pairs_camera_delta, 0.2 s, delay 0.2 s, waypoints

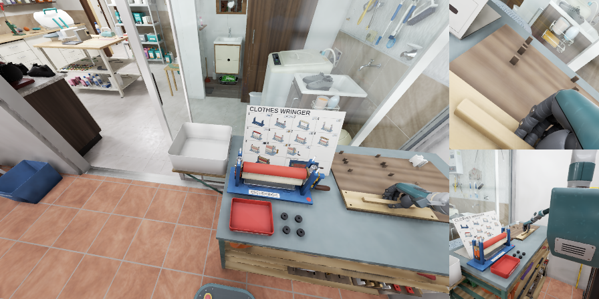R 652 207 619, 0 67 74, 12 -74 66, 13, tips 15 32 124, 21 61 126, 4 60 125, -12 60 122, -28 58 109. Base. Camera 637, -1 -69 -72

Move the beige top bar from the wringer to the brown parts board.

position x=+0 y=+8 z=+8 rotation rx=+0.1 ry=+0.1 rz=+0.0 grip=-13 thumb thumb_x=-2 thumb_y=+16 thumb_z=-6 index index_x=+0 index_y=-10 index_z=-3 middle middle_x=+1 middle_y=-4 middle_z=-2 ring ring_x=+0 ring_y=-2 ring_z=-1 little little_x=+0 little_y=+0 little_z=+0 | base forward=+0 left=+0 turn_left=+0.0
